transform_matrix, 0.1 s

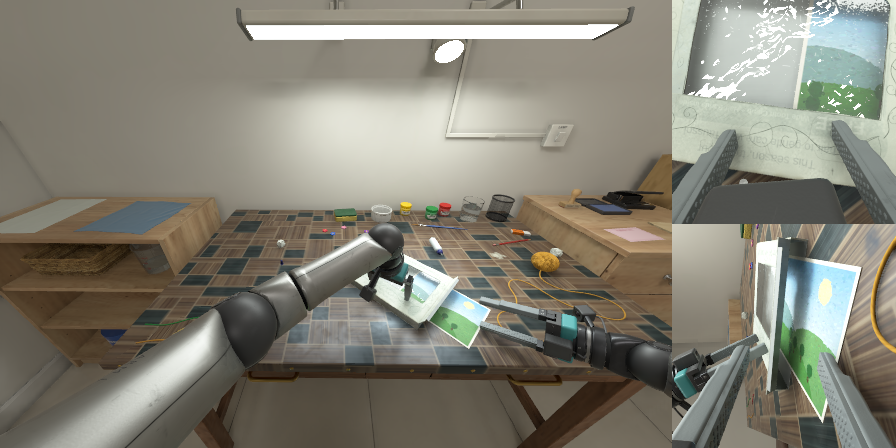R 443 -336 49, 63 72 -29, -20 -21 -96, 58. L 529 -137 37, 36 -23 -90, -53 -85 0, 80. Camera 100 1 480, 87 1 -50, 1 -100 0
right matrix: 0.749 -0.199 0.632 0.443 -0.662 -0.208 0.720 -0.336 -0.012 -0.958 -0.288 0.049; gripper: 0.058
left matrix: 0.767 -0.531 0.361 0.529 -0.480 -0.848 -0.226 -0.137 0.426 0.000 -0.905 0.037; gripper: 0.080

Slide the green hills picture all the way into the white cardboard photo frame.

right matrix: 0.720 -0.166 0.674 0.448 -0.694 -0.166 0.701 -0.333 -0.004 -0.972 -0.234 0.043
left matrix: 0.768 -0.530 0.359 0.529 -0.480 -0.848 -0.226 -0.137 0.424 0.002 -0.906 0.034
